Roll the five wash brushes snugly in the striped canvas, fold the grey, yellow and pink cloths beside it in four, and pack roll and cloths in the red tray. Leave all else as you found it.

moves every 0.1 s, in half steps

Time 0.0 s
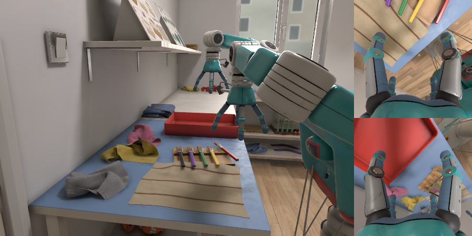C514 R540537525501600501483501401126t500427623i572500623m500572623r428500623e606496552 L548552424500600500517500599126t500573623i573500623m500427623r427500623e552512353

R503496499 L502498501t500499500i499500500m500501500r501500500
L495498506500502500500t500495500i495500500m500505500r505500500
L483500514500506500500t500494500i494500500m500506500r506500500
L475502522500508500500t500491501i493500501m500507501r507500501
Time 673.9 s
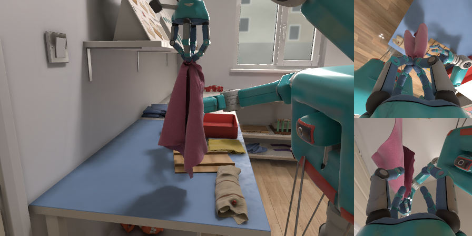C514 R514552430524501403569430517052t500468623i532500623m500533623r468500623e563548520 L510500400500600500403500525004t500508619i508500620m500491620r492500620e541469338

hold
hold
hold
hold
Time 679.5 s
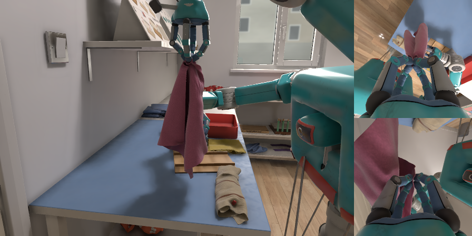C514 R519554411524526406573432500005t500491625i510500624m500510624r490500624e557544514 L510500400500600500403500525004t500508619i508500620m500491620r492500620e541469338

Rt500507499i493500499m500493499r507500499
Rt500508498i492500500m500491500r508500500
Rt500503498i491500501m500491501r509500501
Ri494500499m500496497r511500499
Rt500513493i482500488m500480489r518500488
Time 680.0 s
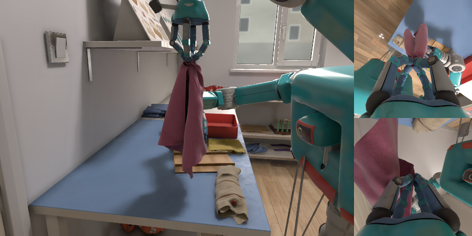C514 R519554411524526406573432500004t500492625i509500628m500509628r491500629e557544514 L510500400500600500403500525004t500508619i508500620m500491620r492500620e541469338

Rt500521487i471500476m500468477r530500476
Rt500527482i463500467m500460468r536500465
Rr535500468
Rt500524483i464500469
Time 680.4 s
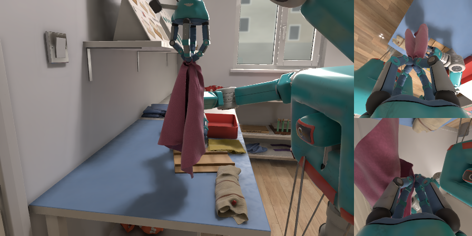C514 R519554411524526406573432500000t500495624i508500626m500508627r493500626e557544514 L510500400500600500403500525004t500508619i508500620m500491620r492500620e541469338

hold
hold
hold
hold
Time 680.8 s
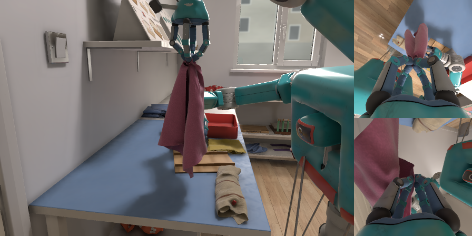C514 R519554411524526406573432500000t500496624i508500626m500508627r493500626e557544514 L510500400500600500403500525004t500508619i508500620m500491620r492500620e541469338

hold
hold
hold
hold
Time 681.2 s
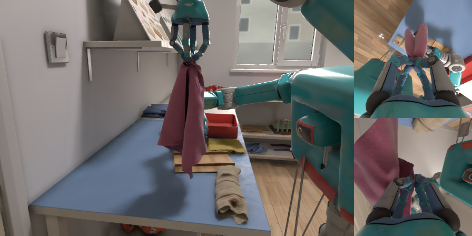C514 R519554411524526406573432500000t500496624i508500626m500508627r493500626e557544514 L510500400500600500403500525004t500508619i508500620m500491620r492500620e541469338

hold
hold
hold
hold
R502496501
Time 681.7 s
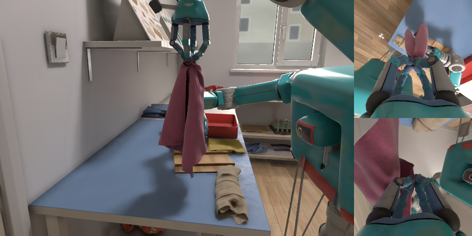C514 R519554411524526406573432500000t500496624i508500626m500508627r493500626e557544514 L510500400500600500403500525004t500508619i508500620m500491620r492500620e541469338

R501490507508502501500 L501500492500494500500
R502484516517506501500 L498502484500488500500
R501482518522506501500 L497504481500486500500
R503482517522506501500 L498506484500486500500
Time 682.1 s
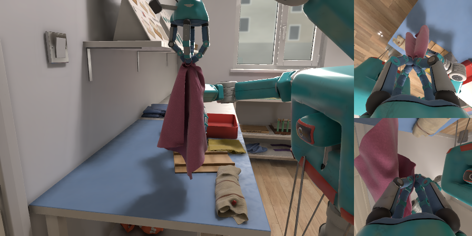C514 R519551414521537409573433489000t500496624i508500626m500508627r493500626e557538516 L510502397500600500402500518004t500508619i508500620m500491620r492500620e541469336

R502482516523506502500 L498506484500486500500
R502480516524506500500 L498506484500486500500
R502480516522506499500e501444507 L498506484500484500500
R502482516522506501500 L497506483500484500500
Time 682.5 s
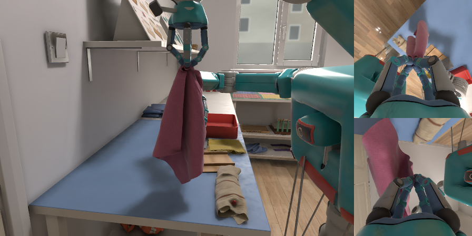C514 R519548418516552416573436475000t500496624i508500626m500508627r493500626e557527518 L509503394500600500400500506004t500508619i508500620m500491620r492500620e541469332

R502482516522506501500 L498504484499486502500
R502482516522506501500 L498504484499486502500
R502480516523506502500 L498504484500486500500
R502482514522506501500 L498506486500486500500
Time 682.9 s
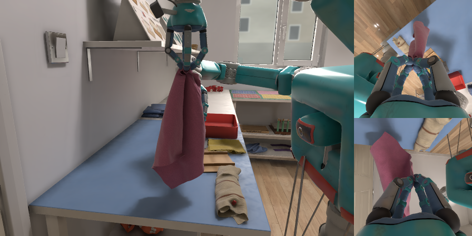C514 R519545422512565425572442461000t500496624i508500626m500508627r493500626e557517519 L508505390500600500400500496004t500508619i508500620m500491620r492500620e541469329

R500488509513504501500 L500504491
R501494503504502500500
L502496501500500500500
hold
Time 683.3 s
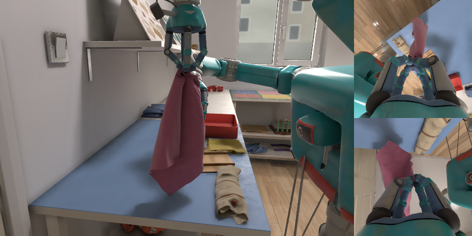C514 R519545423511568428571444458000t500496624i508500626m500508627r493500626e557514518 L508506390500600500400500493004t500508619i508500620m500491620r492500620e541469327

hold
hold
hold
hold
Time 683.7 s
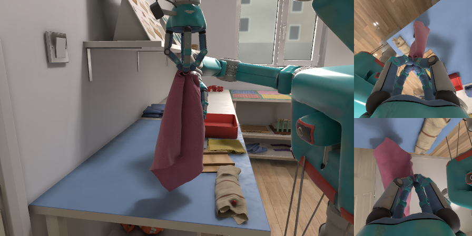C514 R519545422512568428571444458000t500496624i508500626m500508627r493500626e557514518 L508506390500600500400500493004t500508619i508500620m500491620r492500620e541469328

hold
hold
L503498499
hold
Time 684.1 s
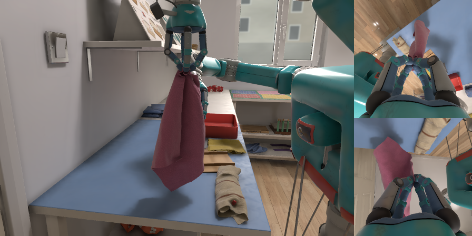C514 R519545422512568428571443458000t500496624i508500626m500508627r493500626e557514518 L508506390500600500400500493004t500508619i508500620m500491620r492500620e541469328

hold
hold
hold
hold
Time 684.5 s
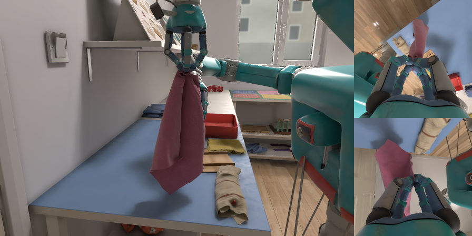C514 R519545422512568428571443458000t500496624i508500626m500508627r493500626e557514518 L508506389500600500400500493004t500508619i508500620m500491620r492500620e541469327

hold
hold
hold
hold
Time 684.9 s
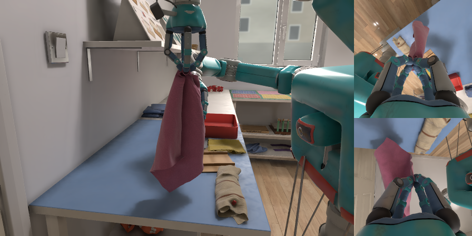C514 R519545422512568428571443458000t500496624i508500626m500508627r493500626e557514518 L508506389500600500400500493004t500508619i508500620m500491620r492500620e541469327

hold
hold
hold
hold
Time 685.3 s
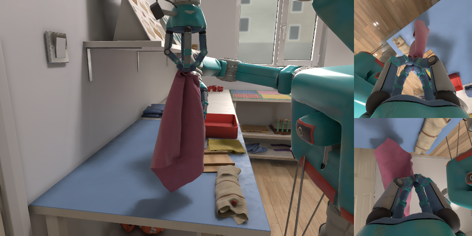C514 R519545422512568428571443458000t500496624i508500626m500508627r493500626e557514518 L508506389500600500400500493004t500508619i508500620m500491620r492500620e541469327

hold
hold
hold
hold
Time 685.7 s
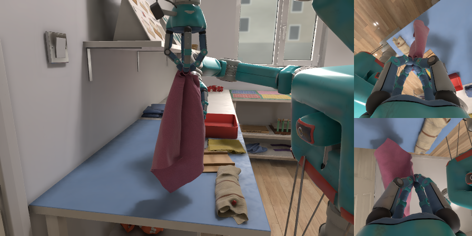C514 R519545422512568428571443458000t500496624i508500626m500508627r493500626e557514518 L508506389500600500400500493004t500508619i508500620m500491620r492500620e541469327

hold
hold
hold
hold
R502490505508502501500 L501500494502494501500
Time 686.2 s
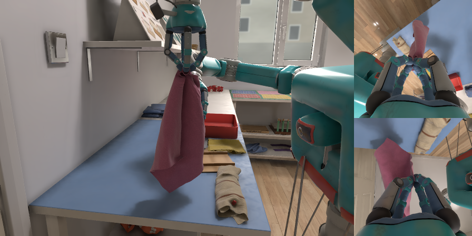C514 R519545423511568428571444458000t500496624i508500626m500508627r493500626e557514518 L508506389500600500400500493004t500508619i508500620m500491620r492500620e541469327

R504482511519504502500 L500506489502486501500
R503476512523506502500 L500508485500484500500
R501478512523506502500 L500508485500486500500
R499478513522506501500e503454488 L499510488500486500500m500524483
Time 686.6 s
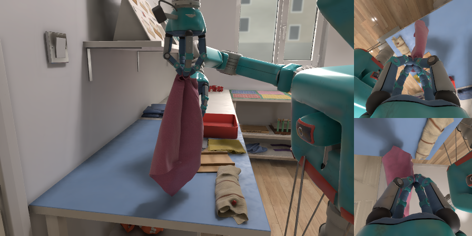C514 R518541426508579440570453447000t500496624i508500626m500508627r493500625e557507517 L507508387500600500402500482004t500508619i508500620m500491620r492500620e541469324

R500476511522506501500e499456482 L499510488500484500500
R500476511522508501500 L500510489500484500500
R500478509522508501500 L500510489500486500500
R500476509522506501500 L500512491500486500500
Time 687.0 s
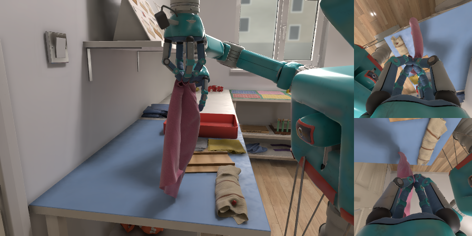C514 R518537428505588453567462436000t500496623i508500626m500508627r493500625e558498513 L507511384500600500404500471004t500508619i508500620m500491620r492500620e541470322

R500476509524506500500 L500512491500486500500
R499476508523506502500 L500510491500486500500
R499474506522506501500 L500512491500486500500
R500476504522506501500 L501512494500484500500
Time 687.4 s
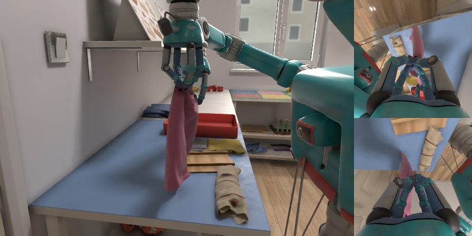C514 R517532430502595468565474428000t500496623i508500626m500508627r494500625e557492508 L506514383500600500408500461004t500508619i508500620m500491620r492500620e541471320

R498474505522506501500 L501514494500484500500
R498474504522506501500 L502514495500486500500
R498474504522506501500e499466467 L502514496499486502500
R499476502523506502500r534500470 L501512498499486502500
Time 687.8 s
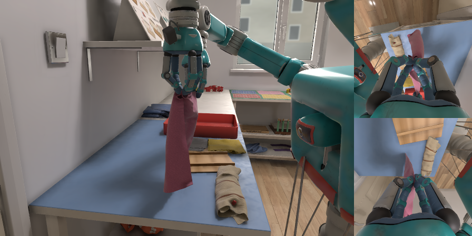C514 R516527432501599484561487422000t500496623i508500626m500508627r494500625e556485502 L506518382500600500413500451004t500508619i508500620m500491620r492500620e541471319

R499474502523508502500 L502512496500486500500
R497474501522508501500 L502514496500484500500
R497476501520506500500 L501514498500486500500
R500484500513504499500 L502506501500492500500
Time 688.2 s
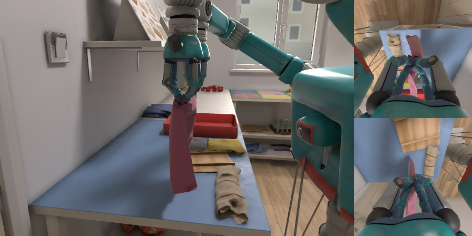C514 R516523432500600499558499418000t500496623i508500626m500508627r494500625e556480494 L506521381500600500418500443004t500508619i508500620m500491620r492500620e540471318

hold
hold
hold
hold
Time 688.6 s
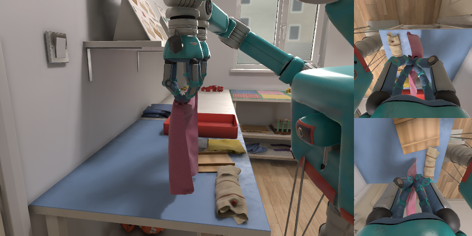C514 R516522432500600500557500418000t500496623i508500626m500508627r494500625e556479493 L506521382500600500418500442004t500508619i508500620m500491620r492500620e540472318

hold
hold
hold
hold
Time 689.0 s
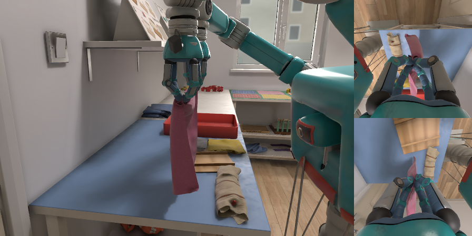C514 R516522432500600500557500418000t500496623i508500626m500508627r494500625e556479493 L506521382500600500418500442004t500508619i508500620m500491620r492500620e540472318

hold
hold
hold
hold
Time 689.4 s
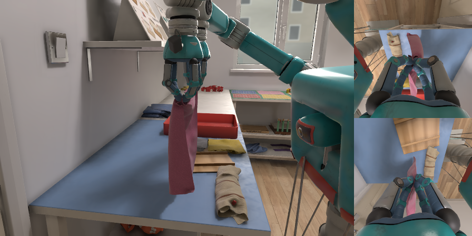C514 R516522432500600500557500418000t500496623i508500626m500508627r494500625e556479493 L506521382500600500418500442004t500508619i508500620m500491620r492500620e540472318

hold
hold
hold
hold
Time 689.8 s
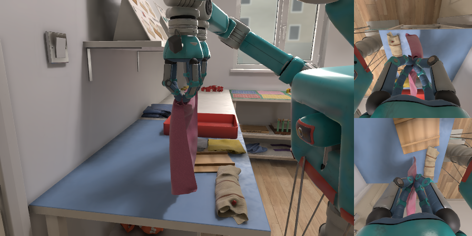C514 R516522432500600500557500418000t500496623i508500626m500508627r494500625e556479493 L506521382500600500418500442004t500508619i508500620m500491620r492500620e540472318

hold
hold
hold
hold
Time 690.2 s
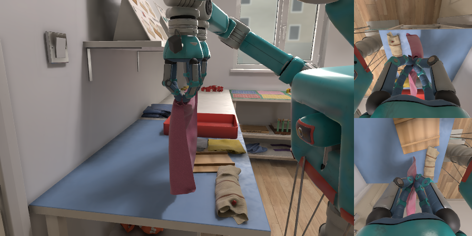C514 R516522432500600500557500418000t500496623i508500626m500508627r494500625e556479493 L506521382500600500418500442004t500508619i508500620m500491620r492500620e540472318

hold
hold
hold
hold
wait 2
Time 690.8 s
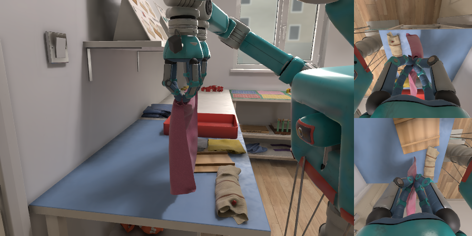C514 R516522432500600500557500418000t500496623i508500626m500508627r494500625e556479493 L506521382500600500418500442004t500508619i508500620m500491620r492500620e540472318

hold
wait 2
L503498499
R506494501500498500500 L506502501
R510494502 L509506500
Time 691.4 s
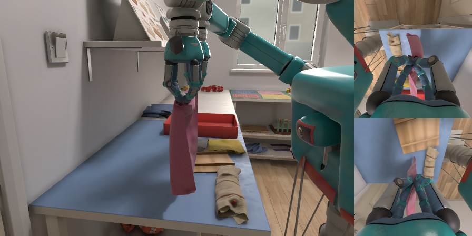C514 R516522433500600500558500419000t500496623i508500626m500508627r494500625e556479493 L506522382500600500418500442004t500508619i508500620m500491620r492500620e540472318

R512492503 L511508500
R513492501 L513508499
R513492501 L513508499
R513492501 L511506500
